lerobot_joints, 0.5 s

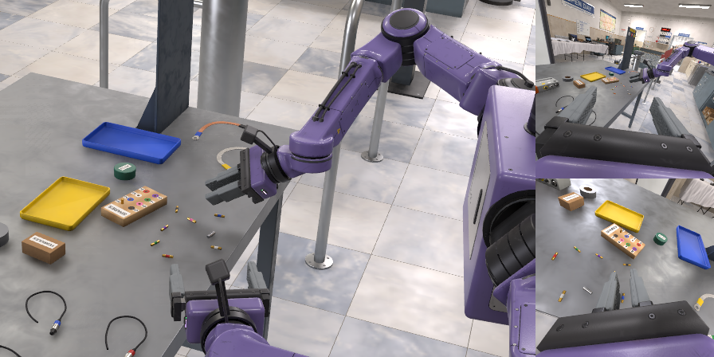R joints 106 49 54 121 4 70 55, 583 -181 62, 83 -1 -56, 25 -89 38, 22. L joints 126 94 44 109 13 -62 99, 481 279 197, 35 -93 -7, -94 -35 1, 94. Torso joints 720. Camera 285 1258 894, 12 -87 -48, -98 -18 9
{"right_j1.pos": 105.9, "right_j2.pos": 49.0, "right_j3.pos": 54.1, "right_j4.pos": 120.5, "right_j5.pos": 3.6, "right_j6.pos": 70.3, "right_j7.pos": 55.2, "right_grip.pos": 23, "left_j1.pos": 125.7, "left_j2.pos": 94.2, "left_j3.pos": 43.9, "left_j4.pos": 108.8, "left_j5.pos": 12.8, "left_j6.pos": -62.0, "left_j7.pos": 98.8, "left_grip.pos": 100, "t1.pos": 719.9}

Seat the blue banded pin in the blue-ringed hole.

{"right_j1.pos": 95.4, "right_j2.pos": 56.3, "right_j3.pos": 56.7, "right_j4.pos": 126.8, "right_j5.pos": -16.7, "right_j6.pos": 76.5, "right_j7.pos": 83.7, "right_grip.pos": 23, "left_j1.pos": 125.7, "left_j2.pos": 94.1, "left_j3.pos": 43.9, "left_j4.pos": 108.8, "left_j5.pos": 12.9, "left_j6.pos": -62.0, "left_j7.pos": 98.7, "left_grip.pos": 100, "t1.pos": 720.0}
